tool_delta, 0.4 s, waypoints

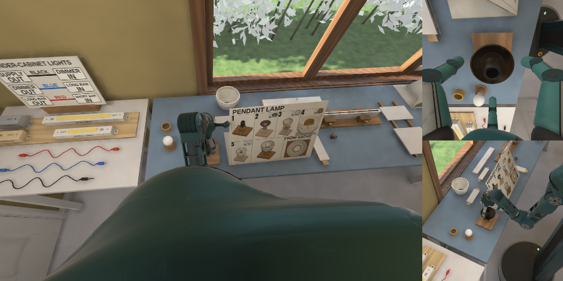R -33 653 342, -1 100 0, -44 0 -90, 116, tips 0 -67 153, 57 33 152, -57 33 152. Base. Camera 1610, 0 89 46, 100 0 0

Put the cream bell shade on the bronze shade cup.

R454462483500501500530t500486500i515509500m486508500
